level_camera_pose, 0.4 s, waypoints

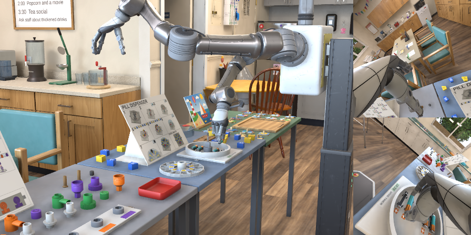R 219 521 2072, 0 100 1, -40 1 -91, 30, tips 13 17 134, 16 78 135, 7 48 67, -12 47 60. L -278 90 1870, 0 100 0, 96 0 -29, 104, tips 9 10 133, 25 -112 135, 6 -113 135, -11 -113 131. Base. Camera 600, 0 20 98, 100 0 0
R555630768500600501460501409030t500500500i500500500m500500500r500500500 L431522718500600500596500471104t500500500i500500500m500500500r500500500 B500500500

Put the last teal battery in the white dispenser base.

R555636762500600500452500412015t500518497i502483497r500499500
